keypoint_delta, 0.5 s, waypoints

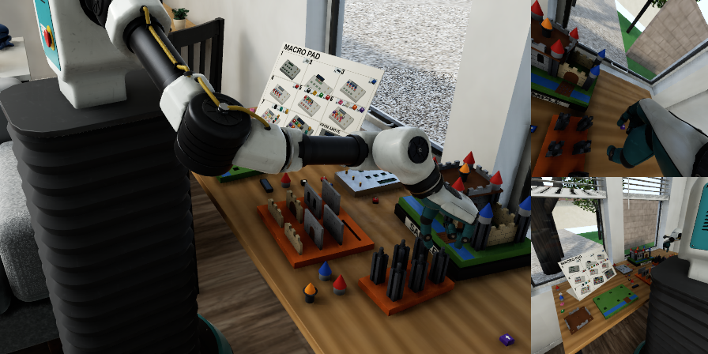R 331 571 750, 1 100 -2, 100 -1 -2, 24, tips 15 19 124, 16 73 125, 6 43 74, -10 40 66, -21 39 60. Base. Camera 728, 0 50 87, 100 0 0

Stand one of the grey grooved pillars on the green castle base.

R507501536514499511489499486t500502500i500499500m500500500r500500500l500500500
